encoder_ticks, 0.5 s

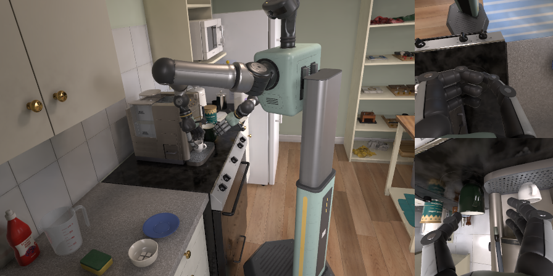R joints 56 36 -99 124 -8 -81 6, 494 -34 139, 75 11 -65, -18 98 -4, 84, tips 0 -52 145, 23 51 147, 0 50 147, -23 51 147. L joints 117 58 -132 122 -73 16 72, 368 313 196, -25 -4 -97, -24 97 2, 0, tips 0 0 145, 23 -11 108, 0 -11 109, -23 -11 108. Torso joints 927. Base. Camera -552 1174 790, 64 -65 -41, -74 -67 -9
2689,2457,923,3463,1961,1123,2121,84,0,-52,145,23,51,147,0,50,147,-23,51,147,3384,2711,549,3441,1222,2228,2873,0,0,0,145,23,-11,108,0,-11,109,-23,-11,108,927,0,0,2048

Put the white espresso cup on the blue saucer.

2650,2300,911,3354,1944,1174,2091,88,0,-54,145,23,53,147,0,52,147,-23,53,147,3383,2711,550,3441,1222,2228,2873,0,0,-1,145,23,-11,109,0,-12,108,-23,-12,109,927,0,0,2048
